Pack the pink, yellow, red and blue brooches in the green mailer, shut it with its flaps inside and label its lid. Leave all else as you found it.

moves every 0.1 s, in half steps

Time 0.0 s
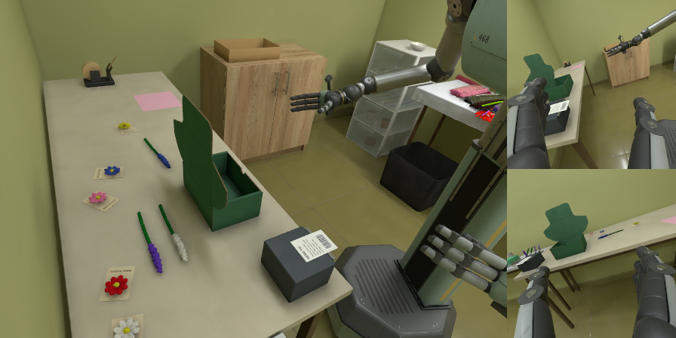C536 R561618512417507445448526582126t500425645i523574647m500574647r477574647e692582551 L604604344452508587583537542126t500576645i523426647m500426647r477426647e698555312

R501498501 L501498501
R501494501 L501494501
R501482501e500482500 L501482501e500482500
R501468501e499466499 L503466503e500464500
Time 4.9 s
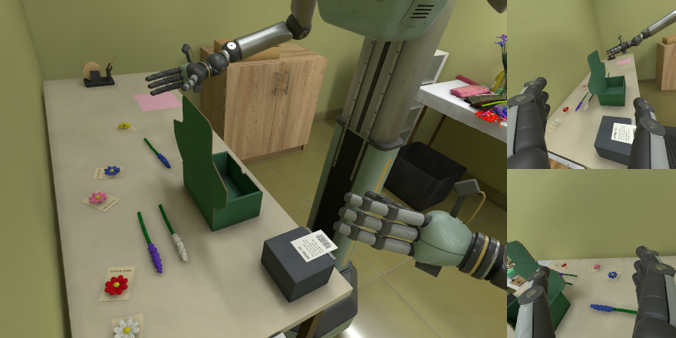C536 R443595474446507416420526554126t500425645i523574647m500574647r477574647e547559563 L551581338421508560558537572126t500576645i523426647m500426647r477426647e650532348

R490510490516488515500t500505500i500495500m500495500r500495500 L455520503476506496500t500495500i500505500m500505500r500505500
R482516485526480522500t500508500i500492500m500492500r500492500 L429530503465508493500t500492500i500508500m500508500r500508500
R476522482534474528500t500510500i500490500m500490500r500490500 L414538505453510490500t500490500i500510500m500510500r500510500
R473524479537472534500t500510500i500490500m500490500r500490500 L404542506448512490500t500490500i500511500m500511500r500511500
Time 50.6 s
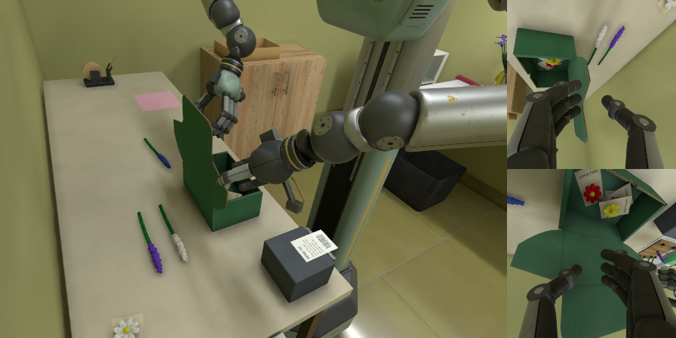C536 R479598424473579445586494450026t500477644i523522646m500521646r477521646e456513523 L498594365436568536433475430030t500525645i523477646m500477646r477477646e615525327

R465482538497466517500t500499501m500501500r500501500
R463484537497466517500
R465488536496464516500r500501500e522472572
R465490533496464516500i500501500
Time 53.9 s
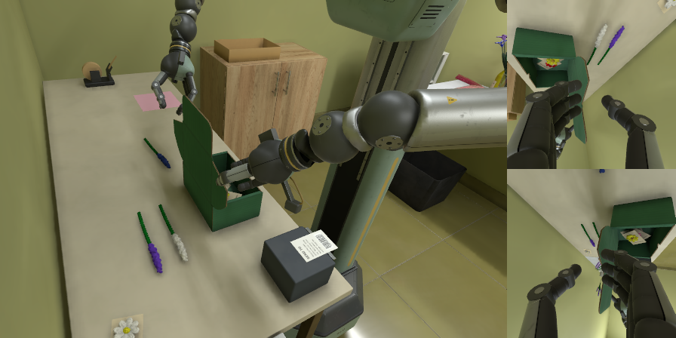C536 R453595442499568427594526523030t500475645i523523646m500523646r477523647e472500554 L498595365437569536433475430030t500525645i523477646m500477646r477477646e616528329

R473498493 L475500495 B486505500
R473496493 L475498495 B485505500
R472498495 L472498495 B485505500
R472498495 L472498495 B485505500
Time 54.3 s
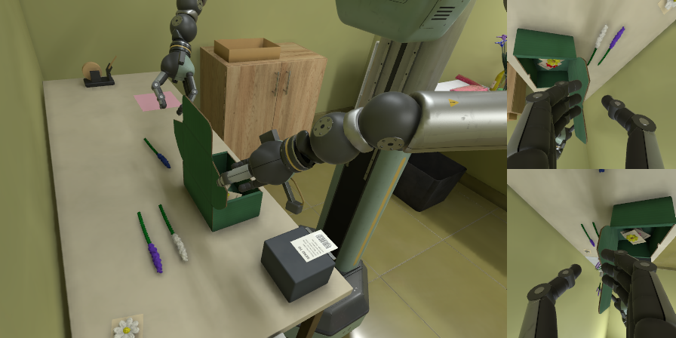C536 R453595442499568427594526523030t500475645i523523646m500523646r477523647e477500552 L498595365437568536433475430030t500525645i523477646m500477646r477477646e617530330

R470498493 L470498493 B485505500
R473498493 L472500495 B486505499
R475498495 L473498496e467500499 B486505499
R475500495 L477498495e469500500 B487504500
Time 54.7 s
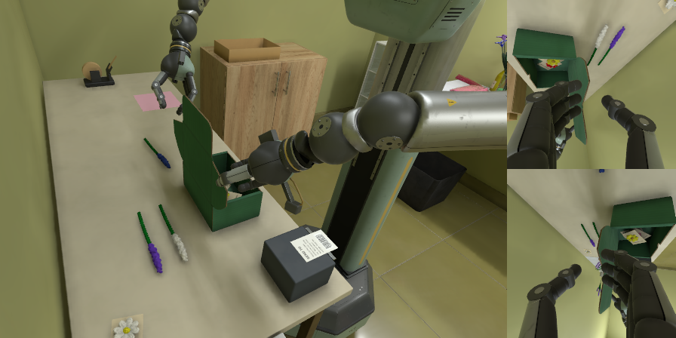C536 R453595442499568427594526523030t500475645i523523646m500523646r477523647e482500551 L498595365437568536433475430030t500525645i523477646m500477646r477477646e617532332

R477498495 L477496495 B487504501
R479498496 L479498496 B489504500
R480498497 L482498496 B490503500
R486498497 L486498497 B492503500
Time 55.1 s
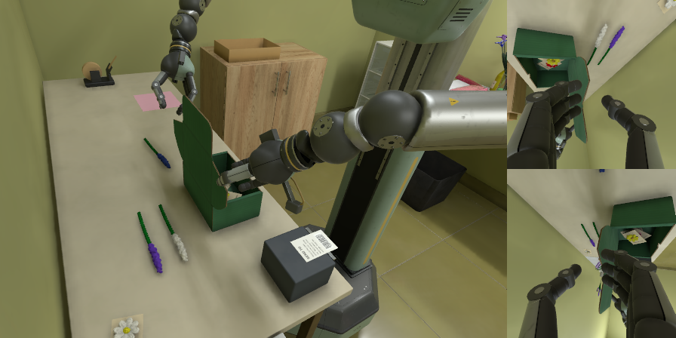C536 R453595442499568427594526523030t500475645i523523646m500523646r477523647e486500549 L498594365436568536433475430030t500525645i523477646m500477646r477477646e618532334

R489498497500498500500 L489500497 B493502500
R491498497 L492498500 B495502500
R494498500 L494498500 B497501500
hold
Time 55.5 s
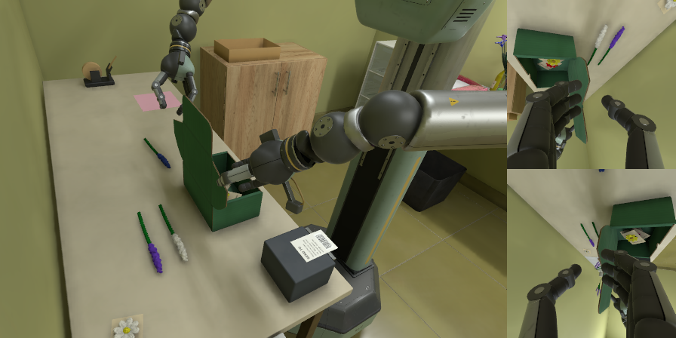C536 R454595442500568427594526524030t500475645i523523646m500523646r477523647e487500548 L498594365436568536433475430030t500525645i523477646m500477646r477477646e618533335

hold
hold
hold
Re504518504
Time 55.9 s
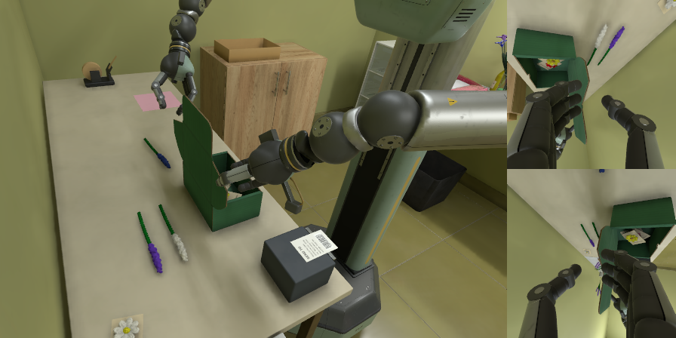C536 R453595442500568427594526524030t500475645i523523646m500523646r477523647e487500548 L498595365437568536433475430030t500525645i523477646m500477646r477477646e618533335

Re507532507
Re510534510
Re507534504
Re509534506
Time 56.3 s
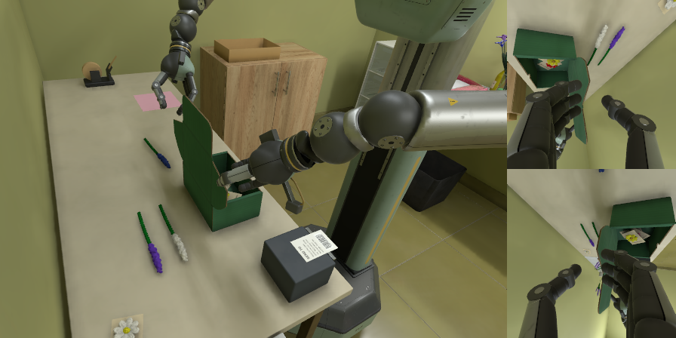C536 R453595442500568427594526524030t500475645i523523646m500523646r477523647e490507551 L498595365436568536433475430030t500525645i523477646m500477646r477477646e618533335

Re510530507
Re509532503
Re510532501
Re508534497
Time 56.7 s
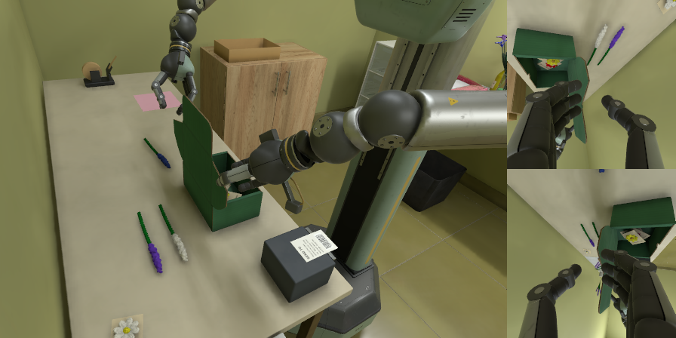C536 R453595442500568427594526524030t500475645i523523646m500523646r477523647e492514553 L498594365436568536433475430030t500525645i523477646m500477646r477477646e618533335

Re510534499
Re510532499
Re508528497
hold
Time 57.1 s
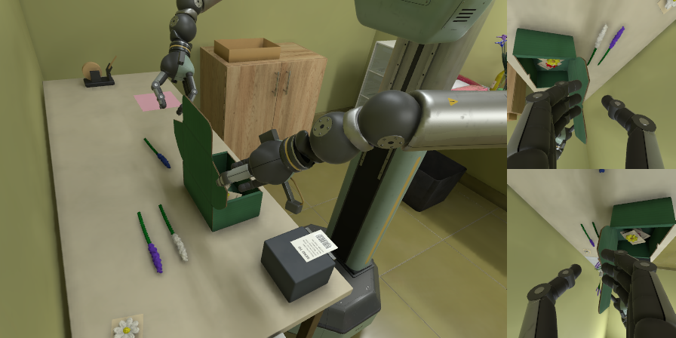C536 R453595442500568427594526524030t500475645i523523646m500523646r477523647e495520554 L498595365436568536433475430030t500525645i523477646m500477646r477477646e618533335

hold
R504500499t500501500r500499500 L500500503
R510512490 L496512513t500499500
R515524482t500505499i500498500m500498500r500497500 L492526523t500496499i500502500m500502500r500501500
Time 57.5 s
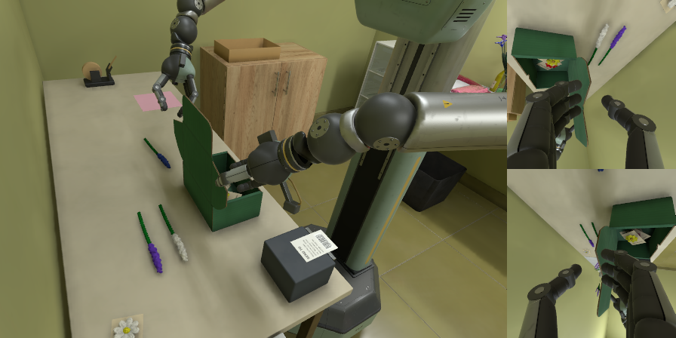C536 R454596441500568427594526524030t500476645i523523646m500523646r477522647e495521553 L497596366436568536433475430030t500525645i523477646m500477646r477477646e617534335

R520534474t500502500i500499500m500499500r500499500 L489536531t500499500i500501500m500501500
R521538473t500502500r500499500 L486540534499498501500t500498500
R518532476t500506498i500497499m500497499r500497499 L487534530t500495499i500502500m500502500r500502500
R514522483t500503500i500497500m500497500r500497500 L492524523t500498500m500503500
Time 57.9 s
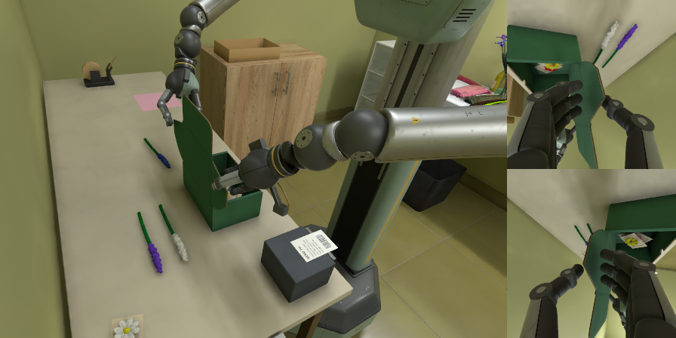C536 R458605434500568427594526524023t500480644i523521646m500521646r477520646e495526549 L494605373436568535434474430025t500521644i523478646m500479646r477479646e614539339

R510510493t500504500i500496500m500496500r500495500 L497510511t500496500i500504500m500504500r500504500
Rt500503501i500496501m500496501 Lt500496500i500504500m500504500r500504500
Rt500504500i500496500m500496500r500495500 Li500504500m500504500r500504500
Rt500504500i500495500m500495500r500495500 Lt500496500i500504500m500504500r500504500
